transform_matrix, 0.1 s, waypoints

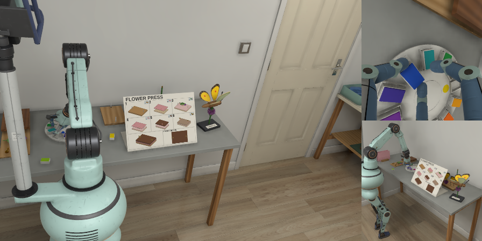R 512 187 67, 30 48 -82, 95 -12 29, 41, tips 0 -31 146, 20 12 145, -26 16 146. Base. Camera -1009 -97 1113, 81 -22 -54, -19 -98 12
matrix: -0.044 0.951 0.305 0.512 0.867 -0.116 0.485 0.187 0.497 0.286 -0.820 0.067; gripper: 0.041; thumb: 0.000 -0.031 0.146; index: 0.020 0.012 0.145; middle: -0.026 0.016 0.146
base: 0.000 0.000 0.000

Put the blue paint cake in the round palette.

matrix: -0.041 0.950 0.310 0.513 0.866 -0.121 0.485 0.187 0.499 0.288 -0.818 0.064; gripper: 0.026; thumb: 0.000 -0.026 0.145; index: 0.020 0.012 0.144; middle: -0.022 0.010 0.144
